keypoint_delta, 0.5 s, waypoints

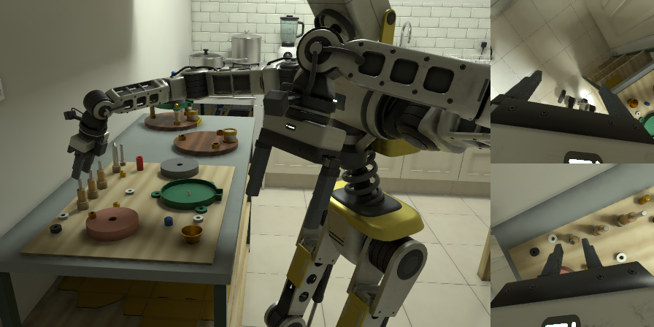R -445 451 1055, -37 93 9, 24 0 97, 37. L 55 264 518, -24 95 -19, -62 0 78, 110. Base. Camera 575, 1 37 93, 100 -2 0

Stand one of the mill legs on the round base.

R490561502500501501500500501 L500500500 B500500500
